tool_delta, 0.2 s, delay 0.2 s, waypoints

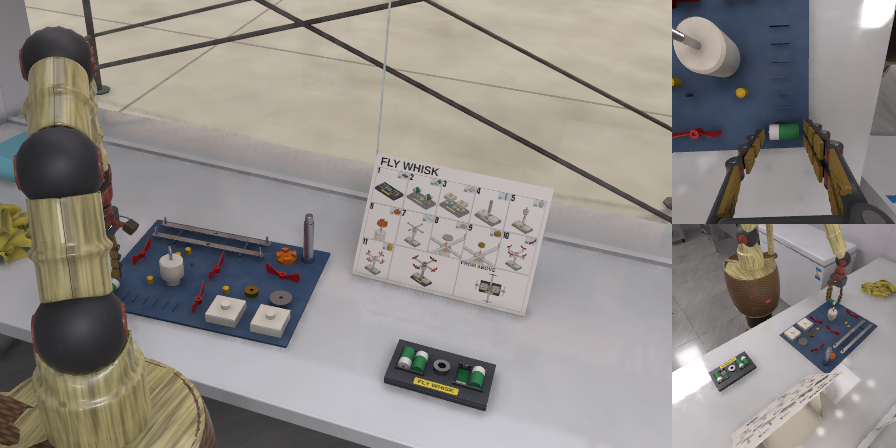R -475 1048 1312, 0 100 0, -26 0 -97, 63. Base. Camera 1094, 2 55 83, 100 -4 0

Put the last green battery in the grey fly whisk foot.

R501501501500500500477 B500500500
